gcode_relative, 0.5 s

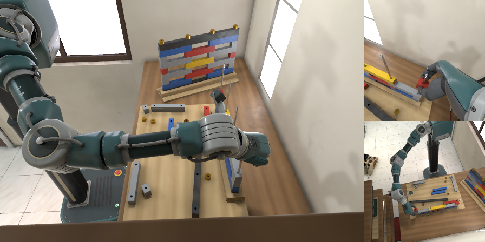R 643 -431 239, 5 40 -92, 100 -10 1, 17, tips 15 30 124, 23 62 125, 7 61 126, -10 42 56, -22 42 51. Base. Camera 417 -797 743, 11 71 -70, 99 -17 -2

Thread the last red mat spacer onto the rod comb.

G91 G1 X-0.2 Y-0.1 Z-69.9 A0.0 B0.0 C0.0 S2.5
M100 (thumb) -0.1 -2.2 0.9
M100 (index) 0.7 1.3 0.5
